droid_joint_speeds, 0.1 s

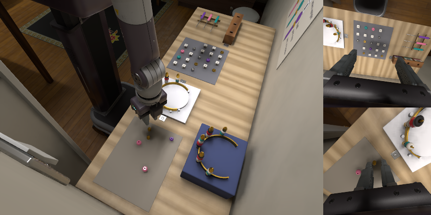R joints 20 27 77 62 1 14 7, 356 -294 842, -1 1 -100, 45 89 0, 22. L joints -10 24 2 135 1 20 9, 345 136 1062, 0 0 -100, 0 100 0, 94. Torso joints 830. Base. Camera 518 -566 1398, -22 49 -84, 90 44 3

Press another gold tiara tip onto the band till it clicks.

[0.12, 0.25, -0.07, -0.18, 0.11, -0.01, 0.13, 0.77, 0.00, 0.00, 0.00, 0.00, 0.00, 0.00, 0.00, 0.00, 0.000, 0.000, 0.000, 0.00]
